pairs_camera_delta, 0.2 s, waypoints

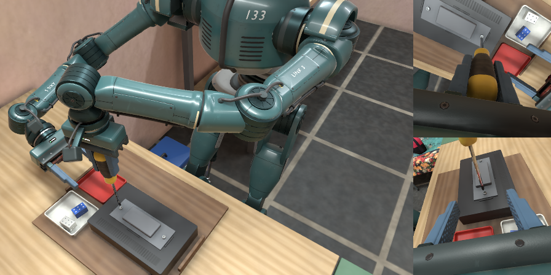R -289 85 806, 77 63 -9, -56 61 -57, 66. L -211 62 706, 0 70 71, -94 -25 24, 29. Base. Camera 773, 0 -69 -72

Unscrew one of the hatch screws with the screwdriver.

L: position x=-1 y=-1 z=+0 rotation rx=+0.0 ry=+19.1 rz=+19.8 grip=-28 | base forward=+0 left=+0 turn_left=+0.0
